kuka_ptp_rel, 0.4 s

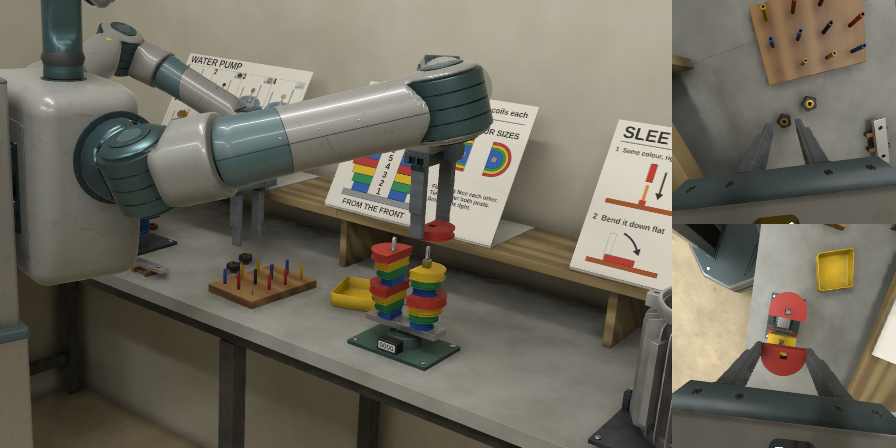R joints 114 45 -107 102 -74 86 126, 599 -268 239, 0 0 -100, 95 31 0, 79. L joints 106 47 -125 108 94 -65 153, 574 293 61, 0 0 -100, -100 -10 0, 43. Torso joints 673. Base. Camera -483 -1404 707, 58 76 -29, 80 -60 5

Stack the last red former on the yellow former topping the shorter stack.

R: PTP_REL {A1 -0.50, A2 0.12, A3 -0.10, A4 0.31, A5 -0.38, A6 -0.35, A7 0.81}
R: GRIP(69.3)
L: PTP_REL {A1 0.03, A2 0.02, A3 -0.01, A4 0.07, A5 -0.03, A6 0.00, A7 0.05}
